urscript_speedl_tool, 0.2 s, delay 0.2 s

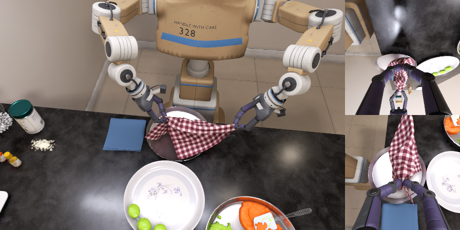R -33 721 516, 50 86 -6, -10 -1 -99, 0, tips 0 -8 144, 0 8 145. L 225 720 485, -51 86 0, -1 -1 -100, 0, tips 0 8 148, 0 -8 148. Camera 867, 0 81 59, 100 0 0

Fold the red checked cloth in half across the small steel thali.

speedl(in_tool([0.055, 0.034, -0.181, -0.07, 0.18, 0.05]), a=5) # right
rq_move(255) # right
set_thumb([0.000, 0.000, 0.000]) # right
set_index([0.000, 0.000, 0.000]) # right
speedl(in_tool([-0.148, 0.022, -0.123, -0.02, -0.12, -0.04]), a=5) # left
rq_move(255) # left
set_thumb([0.000, 0.000, 0.000]) # left
set_index([0.000, 0.000, 0.000]) # left
